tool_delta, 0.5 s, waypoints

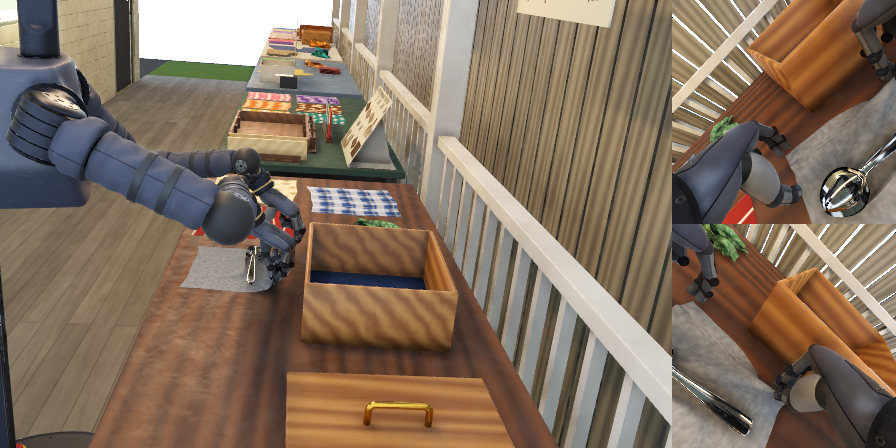R -89 646 1468, 0 100 0, 99 0 14, 0, tips 14 40 125, 24 47 125, 7 50 126, -10 43 56, -22 42 51. L -91 646 1675, 0 100 0, -99 0 14, 51, tips 15 -11 125, 24 -78 126, 6 -75 125, -10 -40 66, -21 -39 60. Base. Camera 686, 3 33 94, 100 -8 0

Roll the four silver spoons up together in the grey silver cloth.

R500500500501500499500t508546472i492479489m496478486r500500500l501500500 L503499500500500500486t500488499i500508499m500504499r500500500l501500500 B500500500
